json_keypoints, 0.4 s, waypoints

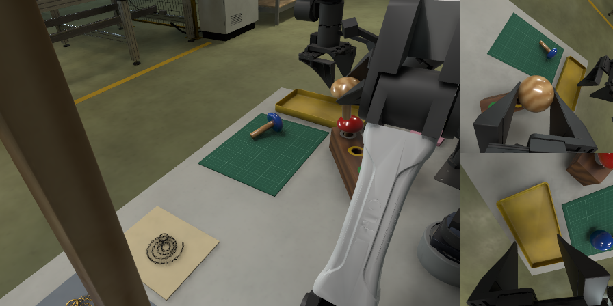R 396 -296 120, -2 -2 -100, 1 100 -2, 75. L 277 -88 202, 61 2 -79, 37 -89 27, 58. Camera 3 478 485, 60 -54 -58, -70 -71 -6
{"right": {"points": [398.7, -293.1, 240.4, 395.8, -343.4, 121.6, 396.9, -248.4, 119.4]}, "left": {"points": [203.0, -90.0, 296.8, 291.1, -122.4, 212.4, 262.0, -52.9, 191.5]}}

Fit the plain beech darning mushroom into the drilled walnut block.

{"right": {"points": [398.7, -293.0, 240.4, 395.8, -343.3, 121.6, 396.9, -248.4, 119.4]}, "left": {"points": [156.7, -113.4, 247.3, 239.7, -144.6, 159.5, 236.3, -76.5, 158.6]}}
